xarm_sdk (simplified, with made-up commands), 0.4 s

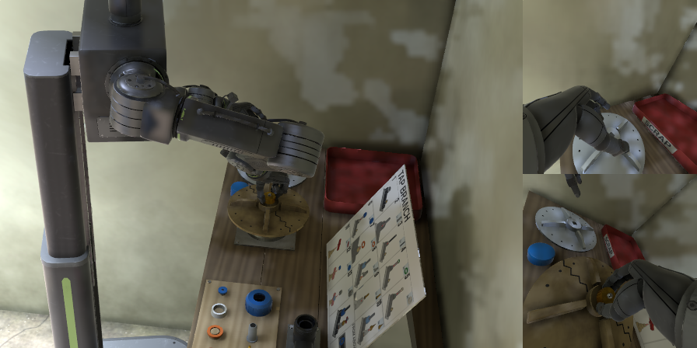R 380 15 103, 0 0 -100, 83 55 0, 22, tips 14 20 104, 20 54 105, 5 56 105, -8 34 53, -18 33 48. L 389 253 148, 71 -29 -64, -38 -92 0, 42, tips 13 -2 105, 13 -77 105, 5 -36 62, -8 -34 55, -18 -33 50. Base. Camera 94 -1470 1279, 14 79 -59, 99 -13 6
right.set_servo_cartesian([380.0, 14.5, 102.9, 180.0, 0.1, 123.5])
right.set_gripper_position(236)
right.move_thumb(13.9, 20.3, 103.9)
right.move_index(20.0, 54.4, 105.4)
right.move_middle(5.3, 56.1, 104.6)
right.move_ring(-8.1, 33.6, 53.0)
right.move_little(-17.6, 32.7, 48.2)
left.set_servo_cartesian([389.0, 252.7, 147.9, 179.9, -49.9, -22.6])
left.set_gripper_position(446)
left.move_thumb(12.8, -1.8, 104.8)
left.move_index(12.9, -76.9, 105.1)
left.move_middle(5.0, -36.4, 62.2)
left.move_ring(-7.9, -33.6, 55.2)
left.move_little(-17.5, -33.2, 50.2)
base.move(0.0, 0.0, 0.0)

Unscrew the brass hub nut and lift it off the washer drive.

right.set_servo_cartesian([379.5, 14.5, 104.4, 179.7, 0.1, 184.2])
right.set_gripper_position(78)
right.move_thumb(13.5, 30.7, 101.9)
right.move_index(18.9, 45.4, 103.4)
right.move_middle(5.2, 49.2, 102.7)
right.move_ring(-8.1, 33.6, 51.0)
right.move_little(-17.2, 32.9, 45.1)
left.set_servo_cartesian([388.8, 252.9, 148.0, 180.0, -49.9, -22.6])
left.set_gripper_position(447)
left.move_thumb(12.8, -1.9, 104.8)
left.move_index(12.9, -76.7, 105.1)
left.move_middle(5.0, -37.2, 61.6)
left.move_ring(-8.0, -33.7, 55.1)
left.move_little(-17.3, -33.2, 50.3)
base.move(-0.1, -0.1, 0.0)
